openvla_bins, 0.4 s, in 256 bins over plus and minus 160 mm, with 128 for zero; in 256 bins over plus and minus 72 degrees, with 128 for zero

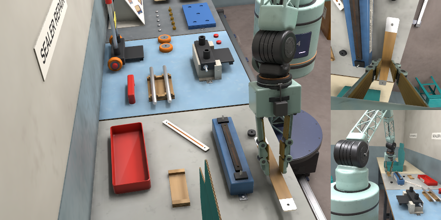R 308 155 1130, 9 94 34, 99 -11 3, 35. Camera 1684, -8 -80 -59

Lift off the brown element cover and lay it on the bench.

130 140 137 128 128 128 35
